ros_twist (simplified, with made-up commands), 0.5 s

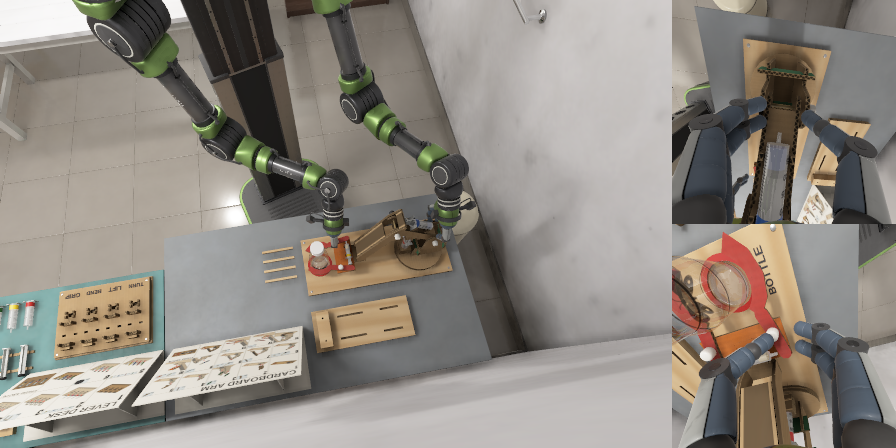R 482 47 907, 1 4 -100, -88 48 1, 22, tips 0 -20 145, 12 19 147, -12 19 147. L 626 321 1003, 0 0 -100, 97 -24 0, 38, tips 0 28 145, 12 -27 147, -12 -27 147. Base. Camera 879 -124 2096, -34 15 -93, 43 90 -1

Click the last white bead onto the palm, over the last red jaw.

right_twist: {linear: {x: -0.001, y: -0.001, z: 0.025}, angular: {x: 0.00, y: 0.00, z: 0.00}}
right_gripper: {position: 0.022}
right_thumb: {thumb_x: 0.000, thumb_y: 0.003, thumb_z: 0.000}
right_index: {index_x: 0.000, index_y: 0.000, index_z: 0.000}
right_middle: {middle_x: 0.000, middle_y: 0.000, middle_z: 0.000}
left_twist: {linear: {x: 0.000, y: 0.000, z: 0.000}, angular: {x: 0.00, y: 0.00, z: 0.00}}
left_gripper: {position: 0.039}
left_thumb: {thumb_x: 0.000, thumb_y: 0.000, thumb_z: 0.000}
left_index: {index_x: 0.000, index_y: 0.000, index_z: 0.000}
left_middle: {middle_x: 0.000, middle_y: 0.000, middle_z: 0.000}
cmd_vel: {linear: {x: 0.000, y: 0.000}, angular: {z: 0.000}}
